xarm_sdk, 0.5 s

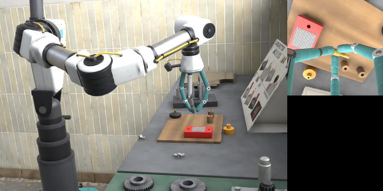R 611 -212 80, 2 9 -100, 23 97 9, 8, tips 0 -8 198, 10 5 199, -10 6 199. Base. Camera 555 -1408 468, -10 96 -26, 99 8 -7
arm.set_servo_cartesian([610.5, -212.0, 80.3, 174.6, 0.1, 166.4])
arm.set_gripper_position(39)
arm.move_thumb(0.0, -8.1, 198.1)
arm.move_index(10.0, 5.0, 198.9)
arm.move_middle(-10.4, 5.7, 198.9)
base.move(0.0, 0.0, 0.0)

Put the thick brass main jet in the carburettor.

arm.set_servo_cartesian([611.6, -180.9, 153.8, 170.0, 6.0, 180.7])
arm.set_gripper_position(0)
arm.move_thumb(0.0, 0.4, 195.3)
arm.move_index(-3.2, -1.9, 193.7)
arm.move_middle(2.2, -1.3, 193.5)
base.move(0.0, -0.1, 0.0)
